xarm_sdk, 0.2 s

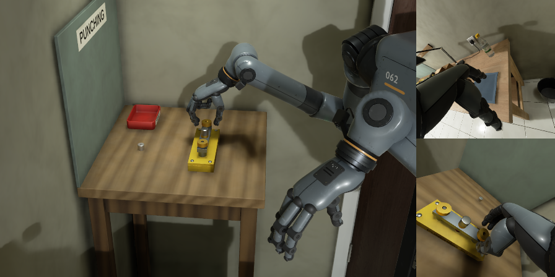R 322 -564 80, 1 0 -100, 85 -53 1, 41, tips 17 17 123, 26 75 125, 6 75 125, -13 40 67. L 483 147 254, 0 0 -100, -100 0 0, 96, tips 17 13 122, 29 -106 123, 6 -107 125, -18 -107 121. Base. Camera 931 685 822, -38 -78 -50, -90 44 0
right.set_servo_cartesian([322.1, -564.0, 80.4, 179.5, -0.2, 57.7])
right.set_gripper_position(367)
right.move_thumb(16.9, 17.4, 123.3)
right.move_index(26.1, 75.2, 124.8)
right.move_middle(5.6, 75.4, 124.7)
right.move_ring(-13.1, 40.3, 66.6)
left.set_servo_cartesian([483.2, 146.7, 254.3, 179.9, 0.0, -90.0])
left.set_gripper_position(850)
left.move_thumb(17.0, 12.7, 122.0)
left.move_index(29.1, -106.0, 123.5)
left.move_middle(5.6, -106.9, 124.6)
left.move_ring(-18.0, -107.0, 121.0)
base.move(0.0, 0.0, 0.0)

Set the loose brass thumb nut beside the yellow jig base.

right.set_servo_cartesian([320.8, -562.6, 78.2, 179.5, -0.2, 57.7])
right.set_gripper_position(190)
right.move_thumb(16.9, 28.4, 123.3)
right.move_index(25.1, 64.2, 124.8)
right.move_middle(5.6, 64.4, 124.7)
right.move_ring(-13.3, 40.6, 66.8)
